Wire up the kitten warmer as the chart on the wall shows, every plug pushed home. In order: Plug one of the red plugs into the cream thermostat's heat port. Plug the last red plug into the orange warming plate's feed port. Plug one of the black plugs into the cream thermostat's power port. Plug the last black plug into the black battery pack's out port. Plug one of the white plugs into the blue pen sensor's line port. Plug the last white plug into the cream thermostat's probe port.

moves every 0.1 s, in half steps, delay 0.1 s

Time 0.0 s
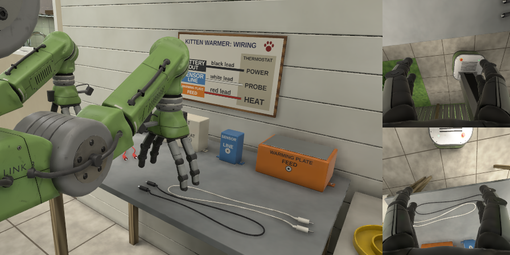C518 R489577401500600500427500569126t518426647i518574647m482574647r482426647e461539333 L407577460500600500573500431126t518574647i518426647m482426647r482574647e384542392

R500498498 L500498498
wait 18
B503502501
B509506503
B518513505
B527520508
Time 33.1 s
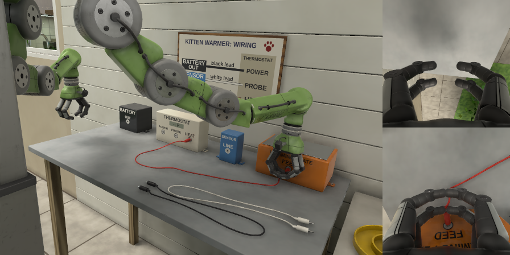C518 R580609463493599492424500565000t518494632i518505632m482508630r482491630e518544431 L374593552500600500450500413034t518525631i518475631m482475631r482525630e377541476

Rt500511492i500484489m500488492r500513492
Ri500483488m500487491r500513491
Rt500512492i500482488r500514491
Rt500512491i500482487m500486490r500515490
R511490512t500513491i500481487m500485490
R510490510t500513490i500480486m500484489r500516489
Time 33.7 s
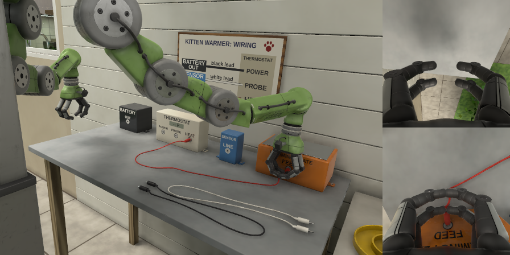C518 R580609463493599493424500565000t518495631i518505631m482508630r482491630e518544431 L374593552501600500450500413034t518525631i518475631m482475631r482525630e377541476

Rt500514490i500479485r500517488
R513488514m500483488
Rt500515489i500478484m500482487r500518487
R513488516i500478483r500519486
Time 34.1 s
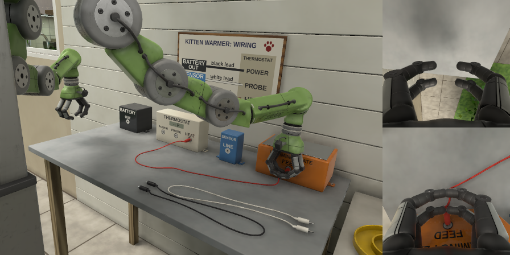C518 R580609464493599492424500565000t518495631i518505631m482508630r482491630e518544431 L374593552500600500450500413034t518525631i518475631m482475631r482525630e377541476

Rt500515488i500477482m500481486
Rt500516488i500476482m500480486r500520486
R511496512t500516487i500476481m500480485r500520485
R511496514t500517487i500475480m500479484r500521484
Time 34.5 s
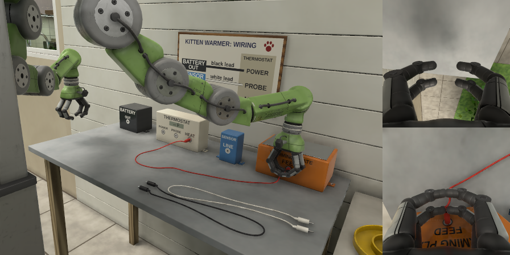C518 R581608464493599493424500565000t518495631i518505631m482508630r482491630e518543432 L374594552500600500450500413034t518525631i518475631m482475631r482525630e377541476

Rm500478484r500522484
R513494514t500517486i500474479m500478483r500522483
hold
hold
R508494509t500514488i500478482m500481486r500519486 L515502503e502508502
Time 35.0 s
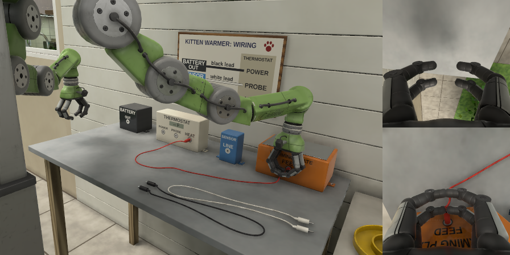C518 R581608464493599493424500565000t518495631i518505631m482508630r482491630e518542432 L374593552501600500450500413034t518525631i518475631m482475631r482525630e377541476

R505494503t500502495i500494492m500494494r500506494 L531502502e507514503
R502496502t500486500i500513499m500511500r500490500e500498500 L555502500498500500500e511520504
Rt500482500i500521500m500517501r500484501e502490502 L577504495496500499500e516520507
Rt500483502m500519502r500482502e503488504 L593504488496500499500e520520506
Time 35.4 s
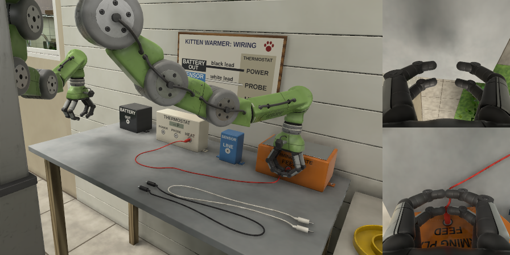C518 R581608464494600492424500565004t518489630i518508629m482510628r482488628e518544432 L382594552500600499450499413034t518525631i518475631m482475631r482525630e378543476

Rm500519502r500489501 L604504482495500497500e523512506
R498492498t500496500m500508501 L610504477495500497500e525502501
R495484495m500501500r500499500 L606502469495500497500e524498499
R489470484m500497500r500501500e492512491 L604502460
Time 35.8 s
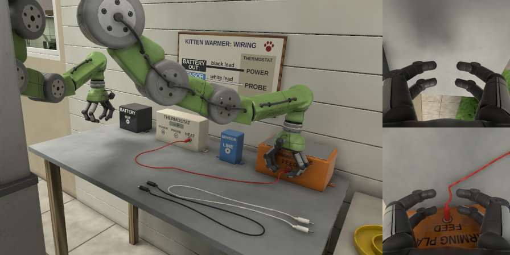C518 R582607465494600493424500565034t518475631i518525631m482528631r482474630e518542432 L405595548501600496450497413034t518525631i518475631m482475631r482525630e383546477

R478460472500502500500 L601502452497500496500
R468452459500508500500e490514490 L597502445495500497500e523502492
R456452451500518500500 L592500439495500497500
R445462447502536500500 L580502430
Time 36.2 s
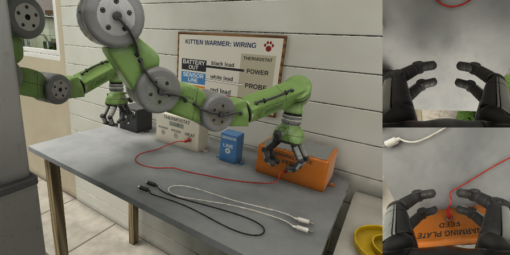C518 R577598459494600493427500568035t518475631i518525631m482525630r482475630e514546428 L427595537501600494450495413034t518525631i518475631m482475631r482525630e388546475

R437476447504554497500 L570504417495500497500e505512473
R434486452504572497500 L556502408
R430494454502584498500 L544502400495500497500e489514461
R431498458500588498500 L537500397495500497500
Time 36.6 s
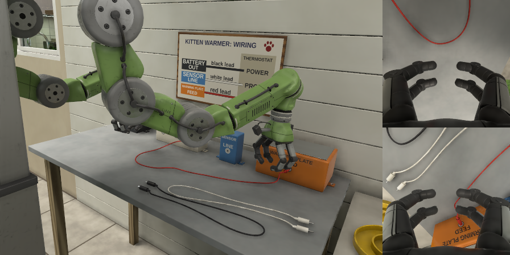C518 R564594448496600499463499593035t518475631i518525631m482525630r482475630e501553419 L442596519502600492450494413034t518525631i518475631m482475631r482525630e389547469

R431498458499588496500 L537502397495500497500e486514468
R438498463499580496500 L546504400493500497500
R447500469499568496500 L552504402
R461500477498550498500 L561504405493500497500
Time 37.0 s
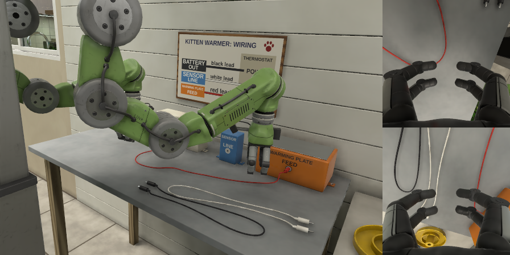C518 R550593440500600501522499597035t518475631i518525631m482525630r482475630e486558411 L451597497503599489450492414034t518525631i518475631m482475631r482525630e386550462

R475500485498532500500 L563502406493500497500e520502496
L564502408493500497500
R496500499500504500500 L566502408493500497500
R498500498 L565502406493500497500
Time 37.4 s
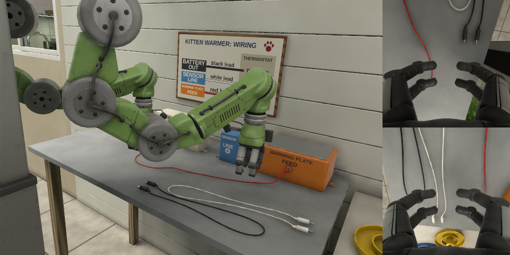C518 R546593438501600500541500591035t518475631i518525631m482525630r482475630e480559408 L465598477504599486450490414034t518525631i518475631m482475631r482525630e390549461

L563502406
Re491458496 L559508413495500497500
Re491458496 L553512425495500495500
Re491458496 L538518444
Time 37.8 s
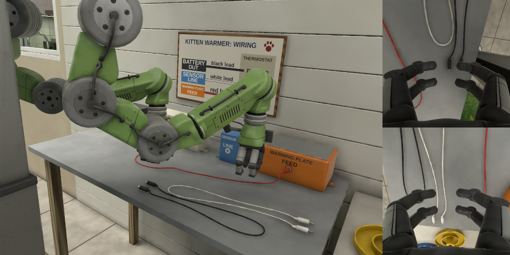C518 R546593437501600500542499591035t518475631i518525631m482525630r482475630e480559408 L478599458504598483450488414034t518525631i518475631m482475631r482525630e399548459

Re491458496 L525524463497500496500
Re491458496 L512524479
Re491458496 L503518493498500498500
Re491458496
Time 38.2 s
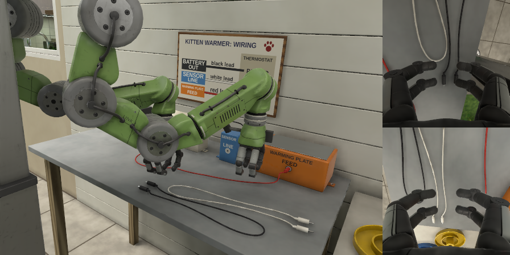C518 R546593438501600500542499591035t518475631i518525631m482525630r482475630e480559408 L484604450505598482450487415034t518525631i518475631m482475631r482525630e403550457

Re491458496
Re491458496
Re491458496
Re491458496
Re491458496
Re491458496 L496500501
Re491458496 L494500501
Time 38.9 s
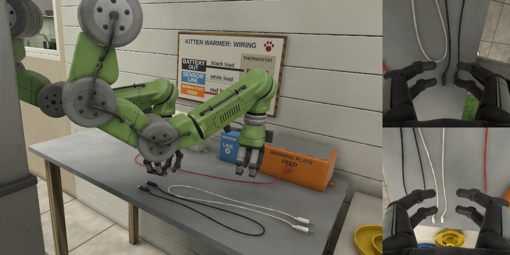C518 R546593438501600500542499591035t518475631i518525631m482525630r482475630e480559408 L484605450506598481450487415034t518525631i518475631m482475631r482525630e403550458

Re491458496
Re491458496
Re491458496
Re491458496
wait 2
L494508501t500494500i500505500m500505500r500495500
L492520502
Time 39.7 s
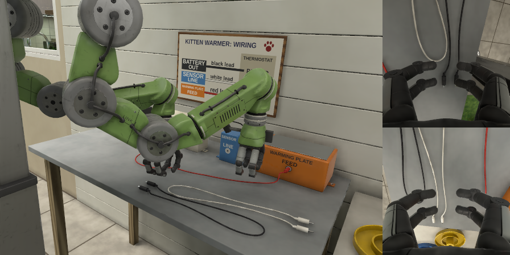C518 R546593438501600500542499591035t518475631i518525631m482525630r482475630e480559408 L483605451506598481450487415034t518525631i518475631m482475631r482525630e403551458

L488536502i500505500m500505500
L486548503502502498500t500497500i500504500m500505500r500495500
L486548503
L492540502t500503499i500501499m500501499r500499500
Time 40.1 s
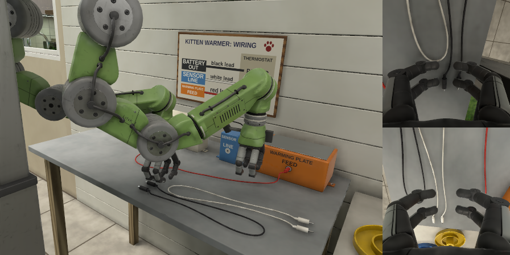C518 R546593438501600500542499591035t518475631i518525631m482525630r482475630e480559408 L481612451506598482449487415023t518519631i518481631m482480631r482520630e401554458

L496528501t500499498i500506498m500505498r500495498
L498516498t500499500i500501500m500501500r500499500
L498506498t500497499i500503499m500504499r500497499
Lt500495498i500506497m500506498r500493497
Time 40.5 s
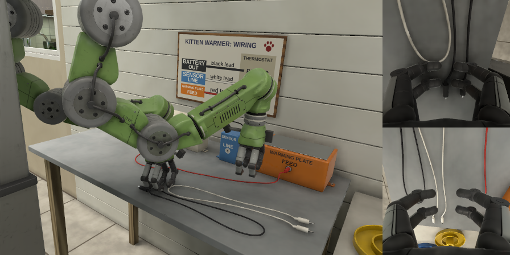C518 R546593438501600500542499591035t518475631i518525631m482525630r482475630e480559408 L481619452506598482449487415018t518519630i518485630m482485629r482516629e400556458

Lt500498501i500502501m500501502r500499501
Lt500496501i500503501m500502502r500497501
Lt500497502i500502503m500502503r500498503
Lt500496500i500504501m500503502r500497501
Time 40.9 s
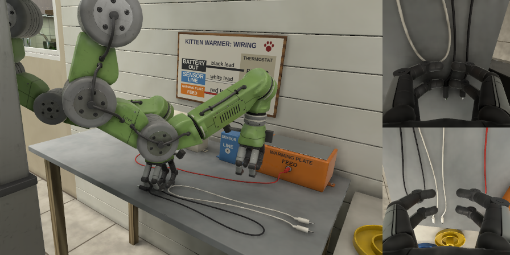C518 R546593438501600500542499591035t518475631i518525631m482525630r482475630e480559408 L481619451506598482449488415012t518515630i518487630m482488628r482513629e400556458

Lt500496500i500505500r500496501
Lt500495500i500506500m500504501r500495500
Li500505500m500499501r500499500
Lt500496500i500505500m500498501r500500499
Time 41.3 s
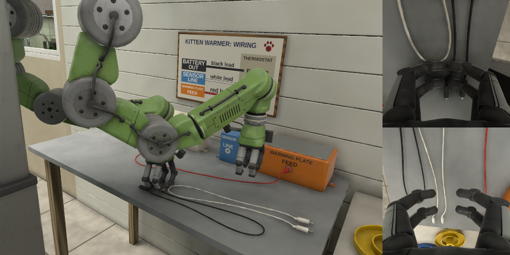C518 R546593438501600500542499591035t518475631i518525631m482525630r482475630e480559408 L481619452506598482449488415002t518510631i518492631m482491630r482511631e400556458

L496504499t500496500i500506500
Lt500495499i500506499
hold
Lt500494499
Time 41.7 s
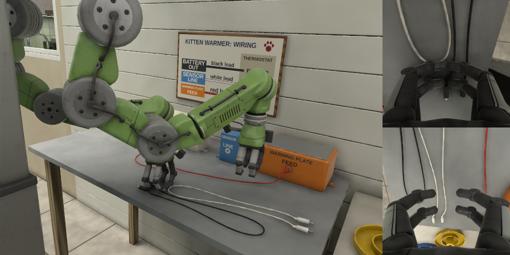C518 R546593437501600500542499591035t518475631i518525631m482525630r482475630e480559408 L481619451506598482449488415000t518507632i518495633m482491629r482511631e400556457

hold
Lt500494498
Lt500494495i500510494m500504499r500494497
L496496501502498498500t500489491i500518487m500513494r500485492
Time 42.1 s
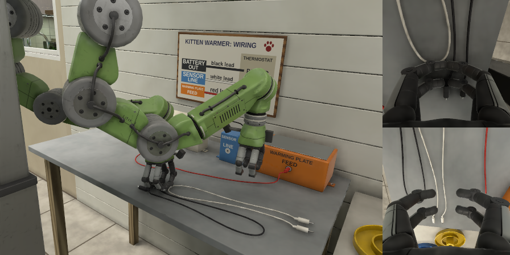C518 R546593437501600500542499591035t518475631i518525631m482525630r482475630e480559408 L481619451506598482449488415000t518506633i518495633m482490629r482511631e400556457

L496490499504498497500t500484486i500526479m500520487r500478485
L498476498509498494500t500483485i500528476m500522484r500477483
L496468499513498493500t500483486i500527477m500521485r500478484
L497468496513498493500
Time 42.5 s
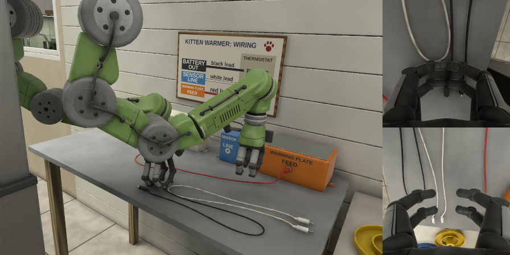C518 R546594438501600500542500591035t518475631i518525631m482525630r482475630e480559408 L481616452510599487450494414000t518505631i518495632m482492629r482508629e398556457

L497476496509498494500t500485488i500525480m500519487r500481486
L498486498506500497500t500487490i500522484m500516490r500484490
Lt500489492i500519487m500512493r500488492
L498500500500500500500t500492494i500515490m500509495r500491495
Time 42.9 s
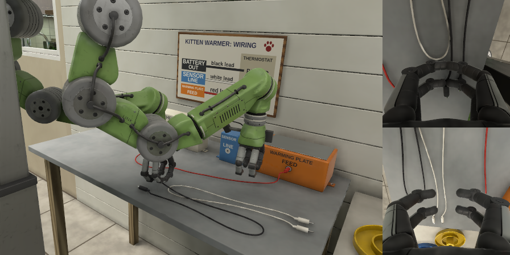C518 R546593437501600500542499591035t518475631i518525631m482525630r482475630e480559408 L481611451513599493450500413000t518505631i518495632m482492629r482508629e395555456

Lt500493495i500513492m500507497r500493496
hold
Lt500495497i500509495m500503499r500496498
Lt500494496i500510494m500504497
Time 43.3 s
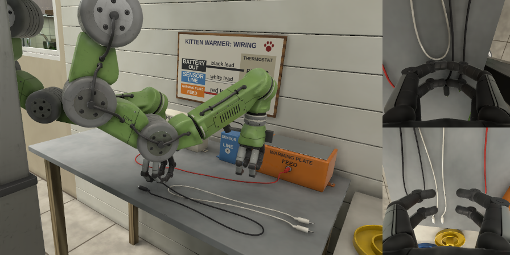C518 R546593438501600500542499591035t518475631i518525631m482525630r482475630e480559408 L481612451513599493450500413000t518506632i518496632m482492630r482508630e396555456

Li500511493m500505497r500494497
Lt500493496i500512493m500506497r500493496
Lt500492495i500513492m500507496
L497492505m500508496r500492495
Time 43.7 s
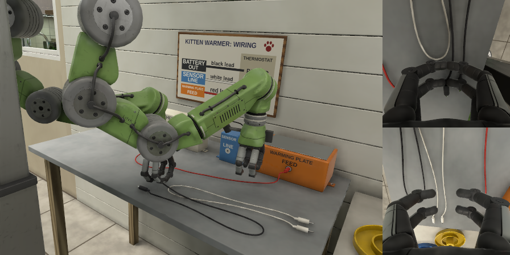C518 R546593438501600500542499591035t518475631i518525631m482525630r482475630e480559408 L481612451513599493450500413000t518506632i518495633m482491630r482509630e396555456

L496482511t500491494i500514490m500509495r500491494
L493472526500504500500i500515490r500490494
L488462545500512502500i500514491m500508495r500492495
L480458567502528502500t500494496i500510494m500504498r500496497
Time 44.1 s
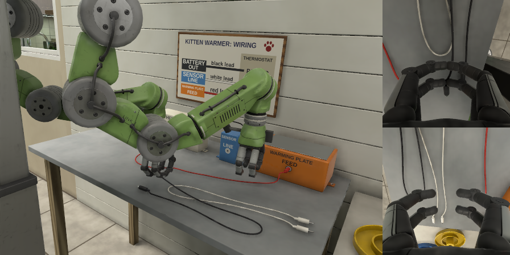C518 R546593437501600500542499591035t518475631i518525631m482525630r482475630e480559408 L480607455512599492448500415000t518506631i518496632m482492630r482508630e395554457

L472466587503544504500t500495497i500509495m500503498r500496498
L462478601505560505500r500496498
L458488608507570505500
L456496610509576504500t500494496i500510494m500505498r500495497e511510524
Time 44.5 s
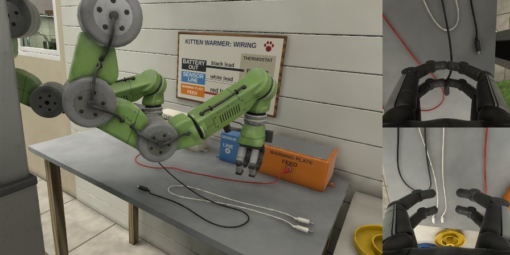C518 R546593438501600500542499591035t518475631i518525631m482525630r482475630e480559408 L474601475507599491421500438000t518506632i518495633m482491630r482509630e395552460

L456498610509578504500i500509494m500504498
L454498611509578504500r500496498
L454496611511580502500t500494497
L454498611510580500500
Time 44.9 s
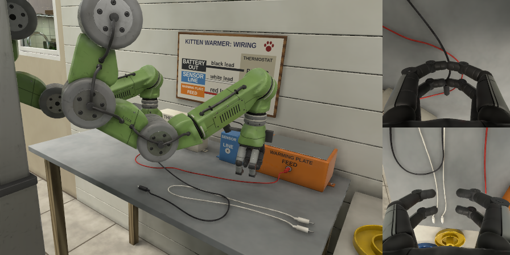C518 R546593438501600500542499591035t518475631i518525631m482525630r482475630e480559408 L464601499501600494400501491000t518506632i518495632m482491630r482509630e397554466

L452498611510578500500
L458502608510572498500
L468508600510564498500
L483516589508550498500
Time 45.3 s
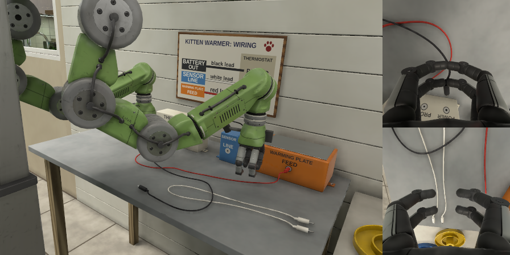C518 R546593438501600500542499591035t518475631i518525631m482525630r482475630e480559408 L456601522501600499411501545000t518506632i518495632m482491630r482509630e398557473

L503524577506534499500
L516528562504518499500
L521524547
L521518533
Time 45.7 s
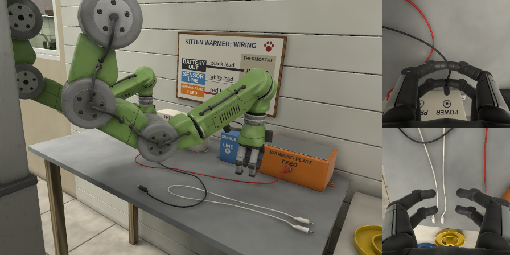C518 R546593438501600500542499591035t518475631i518525631m482525630r482475630e480559408 L457607538501600501423500563000t518506632i518495632m482491630r482509630e403559481

L514508520
L508502509
hold
L500498500
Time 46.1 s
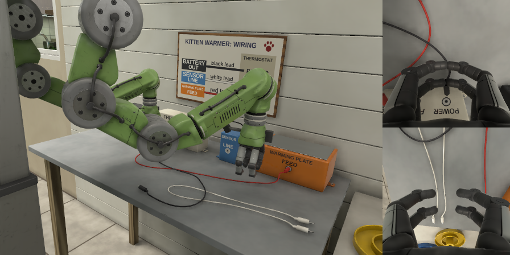C518 R546593438501600500542499591035t518475631i518525631m482525630r482475630e480559408 L459609542501600502422500563000t518506632i518495632m482491630r482509630e406559485

hold
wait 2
L500500502500502500500
L505500507500504500500
L508498511502504498500
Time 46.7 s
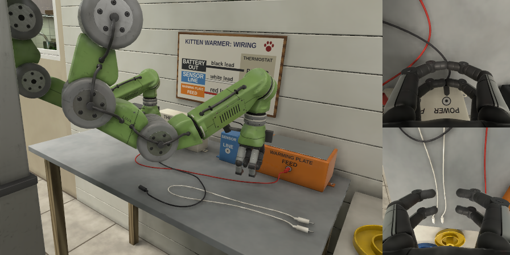C518 R546593438501600500542499591035t518475631i518525631m482525630r482475630e480559408 L460609542502600502423500564000t518506632i518495632m482491630r482509630e406558486

L506498511502504498500
L506498511
L506498509
L503498507
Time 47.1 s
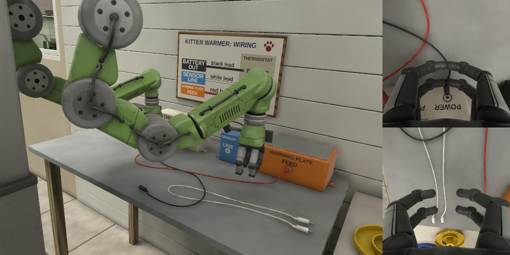C518 R546593438501600500542499591035t518475631i518525631m482525630r482475630e480559408 L462608545503600503425500566000t518506632i518495632m482491630r482509630e408558488

L503498507
L503498506
L505496507t500494496i500510494m500505498r500495497
L505496507t500493495i500511493m500506497r500494496
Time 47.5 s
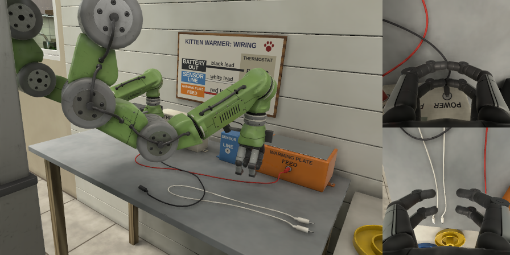C518 R546593437501600500542499591035t518475631i518525631m482525630r482475630e480559408 L463609546502600502425500566000t518506632i518495632m482491630r482509630e409557489

L506496509t500492495i500512493r500493496
L506496509i500513492m500507496r500492495
L506494509t500492495m500508496r500491495
L508492511t500493496i500512493m500506497r500493496
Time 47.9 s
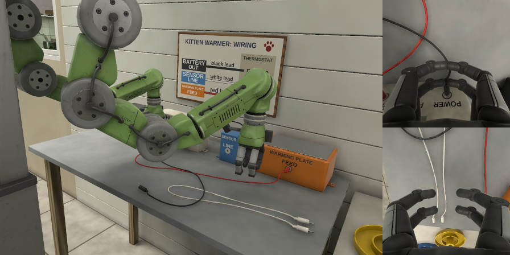C518 R546593437501600500542499591035t518475631i518525631m482525630r482475630e480559408 L463609547502600502425500566000t518506632i518495632m482491630r482509630e410556490

L508492511t500497498i500506496m500502499r500498499
L509492513
L506496509t500498497i500505496
Lm500502499
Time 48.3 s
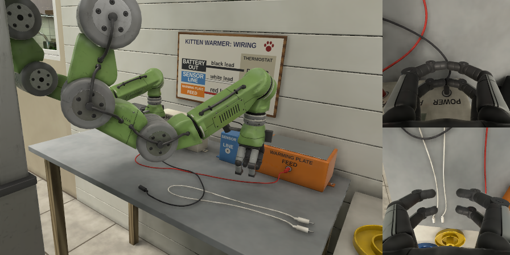C518 R546593437501600500542499591035t518475631i518525631m482525630r482475630e480559408 L464608548502600502425500566000t518507632i518495632m482491630r482509630e410556491

L508496509
Li500504497
Lt500498498
hold
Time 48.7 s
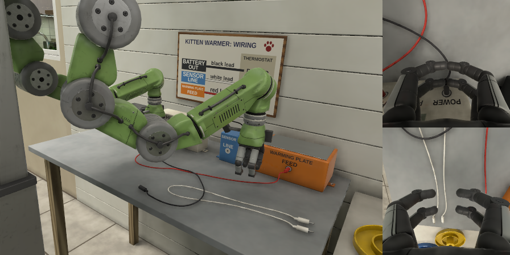C518 R546593437501600500542499591035t518475631i518525631m482525630r482475630e480559408 L464608548502600503425500566000t518507630i518495631m482491630r482509630e411556491

L500500502500500500500t500500499i500501498m500500499r500500499
L500496500t500509501i500491500m500494501r500506500
L502496500500500500500t500518500i500480500m500487501r500513500
Lt500519501i500478500m500485501r500515501
Lt500512501i500484500r500516502
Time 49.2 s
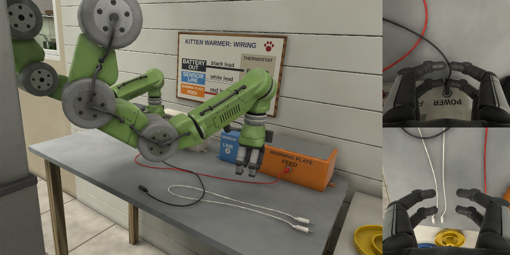C518 R546594438501600500542500591035t518475631i518525631m482525630r482475630e480559408 L464609548502600502425500566011t518515631i518488631m482486630r482512629e410556490

Li500493500m500494500r500510501
L496496499r500503500
L495488497t500499499
L490476490i500501500r500499500
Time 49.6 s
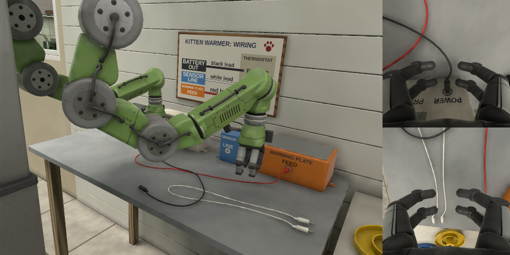C518 R546593438501600500542499591035t518475631i518525631m482525630r482475630e480559408 L464608548502600503425500566038t518528632i518473631m482476630r482526631e410556490

L484464481
L479456463500498500500
L475454442498492500500t500499500i500501500
L479460423496482501500
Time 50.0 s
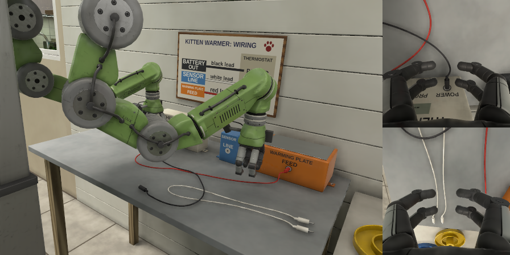C518 R546593438501600500542500591035t518475631i518525631m482525630r482475630e480559408 L462601544503600503424500565037t518526631i518474631m482475630r482525630e408555487

L490472408496472503500t500499500
L503486398494464503500
L514498391493456503500
L521504388491450504500
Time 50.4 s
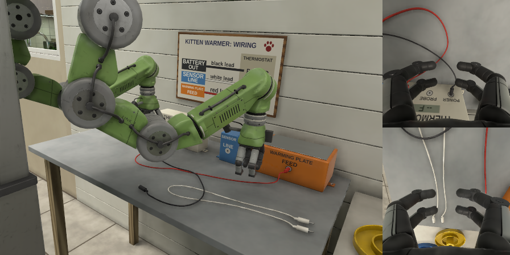C518 R546593437501600500542499591035t518475631i518525631m482525630r482475630e480559408 L459595525502600502413500550035t518526631i518475631m482475630r482525630e402554476

L521506388490448502500
L521506386492450502500
L521504386492450502500
L521504386492450500500e486494470
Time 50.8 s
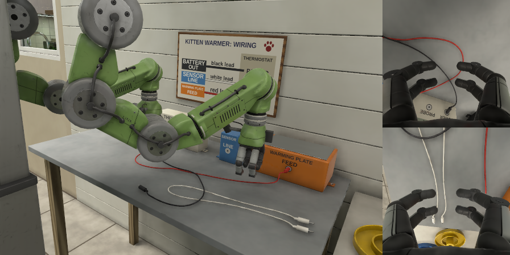C518 R546594438501600500542500591035t518475631i518525631m482525630r482475630e480559408 L464596502500600498401500515035t518525631i518475631m482475630r482525630e398550467

L519504386491448498500
L519506386491448498500
L519506386491448498500
L521504386491450498500e492500481
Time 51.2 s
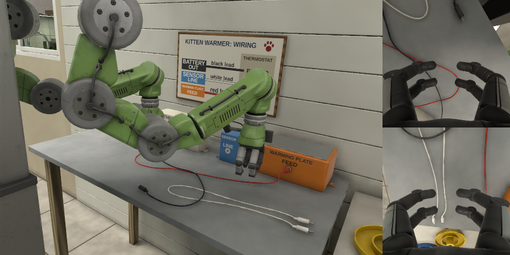C518 R546593438501600500542500591035t518475631i518525631m482525630r482475630e480559408 L469596478502600494403501477035t518525631i518475631m482475630r482525630e394549461

L519504386491450498500e497508482
L518508391491452496500e497508482
L517512399493454495500e497506484
L512518416495462497500e500506488
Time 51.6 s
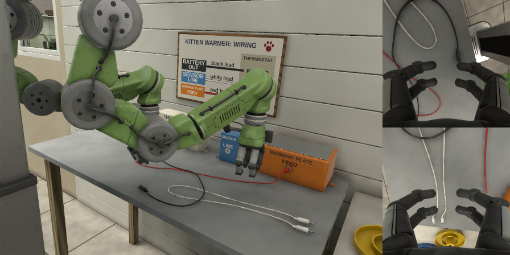C518 R546594438501600500542500591035t518475631i518525631m482525630r482475630e480559408 L473598454507599491417501443035t518525631i518475631m482475630r482525630e393549457

L509524439495474497500e500508490
L505526464495484497500e499510494
L501522485e498510498
L497514494e498506500
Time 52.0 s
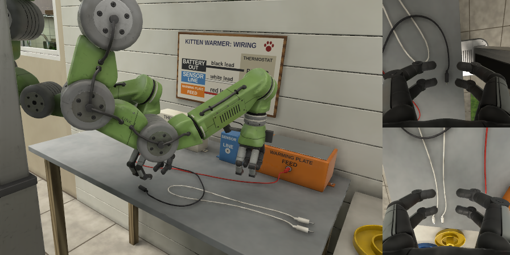C518 R546593437501600500542499591035t518475631i518525631m482525630r482475630e480559408 L476602440511599490431500427035t518525631i518475631m482475630r482525630e393551454

Le498502500
hold
hold
hold
